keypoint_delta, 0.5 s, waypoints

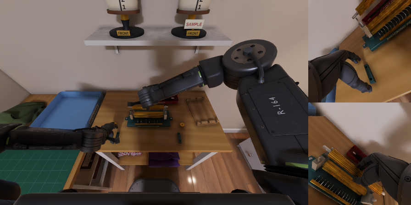R -34 459 367, 0 100 0, 0 0 100, 17, tips 12 24 104, 19 54 105, 6 54 105, -8 36 48, -18 35 43. L -220 544 239, 0 100 0, 10 0 -100, 74, tips 13 4 104, 20 -83 105, 5 -83 105, -8 -33 56, -18 -33 50. Base. Head 0 49. Camera 587, 0 75 66, 100 0 0

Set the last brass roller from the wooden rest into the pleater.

R502516499498501515498501486t502519494i499490497m499490496r500500500l500500500 L500500500500500504501499495t500501500i500500500m500501500r500500500l500500500 B500500500 E501500
